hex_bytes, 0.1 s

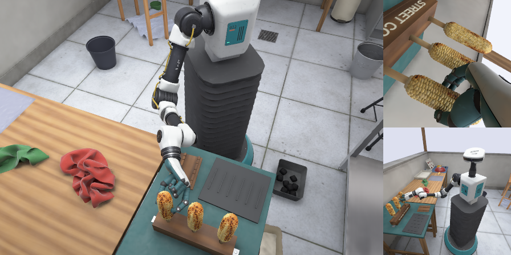R -73 800 320, -47 22 -85, 87 0 -48, 41, tips 16 18 124, 24 74 125, 6 74 125, -10 43 56, -22 41 51. Base. Camera 989, 0 79 61, 100 0 0

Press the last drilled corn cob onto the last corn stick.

8207FB803800800800BAB800800800800800800800800800800800800800800800800800800
